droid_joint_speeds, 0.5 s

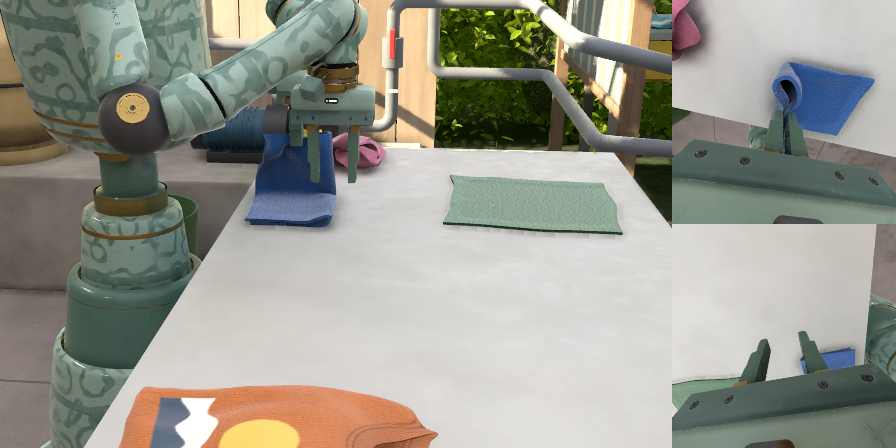R joints 18 28 -18 117 144 160 51, 378 -259 922, 1 -1 -100, -100 2 -1, 41. L joints 69 9 -98 108 100 -111 -44, 295 -8 910, -1 8 -100, -3 -100 -8, 5. Torso joints 405. Base. Camera 482 -1472 1269, -8 94 -33, 100 8 0

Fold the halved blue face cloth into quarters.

[0.00, 0.00, 0.00, 0.00, 0.00, 0.00, 0.00, 0.63, 0.01, -0.56, -0.13, -0.66, 0.22, -0.13, 0.03, 1.00, 0.000, 0.000, 0.000, 0.000]
